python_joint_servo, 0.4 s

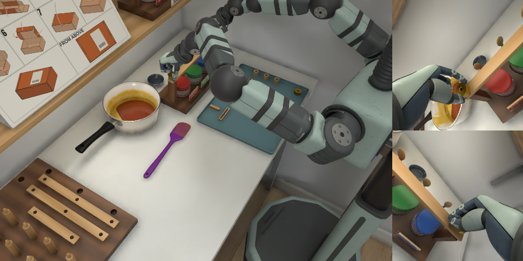R joints 127 -17 -1 60 -7 -28 12, 683 -37 147, 1 -1 -100, 98 18 1, 0, tips 13 37 104, 20 41 105, 6 40 104, -8 36 47. L joints 117 28 68 75 68 7 -32, 637 208 151, 0 1 -100, -98 -19 0, 6, tips 0 -25 105, 27 -50 106, 5 -38 58, -8 -36 52. Torso joints 696. Base. Camera -48 888 971, 42 -50 -76, -74 -67 3
right.servo_j([2.224, -0.305, -0.011, 1.052, -0.128, -0.488, 0.214])
right.gripper.move(0.000)
right.move_thumb(0.013, 0.037, 0.104)
right.move_index(0.020, 0.041, 0.105)
right.move_middle(0.006, 0.040, 0.104)
right.move_ring(-0.008, 0.036, 0.047)
left.servo_j([2.043, 0.484, 1.194, 1.316, 1.192, 0.115, -0.563])
left.gripper.move(0.006)
left.move_thumb(0.000, -0.025, 0.105)
left.move_index(0.027, -0.050, 0.106)
left.move_middle(0.005, -0.038, 0.058)
left.move_ring(-0.008, -0.036, 0.052)
torso.move(0.696)
base.move(0.000, 0.000, 0.000)

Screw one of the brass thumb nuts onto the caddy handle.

right.servo_j([2.214, -0.306, -0.012, 1.052, -0.127, -0.490, 0.212])
right.move_thumb(0.014, 0.049, 0.099)
right.move_index(0.018, 0.035, 0.103)
right.move_middle(0.005, 0.036, 0.102)
left.servo_j([2.042, 0.481, 1.194, 1.311, 1.190, 0.112, -0.566])
left.gripper.move(0.019)
left.move_thumb(0.011, -0.017, 0.105)
left.move_index(0.015, -0.060, 0.106)
left.move_middle(0.005, -0.038, 0.057)
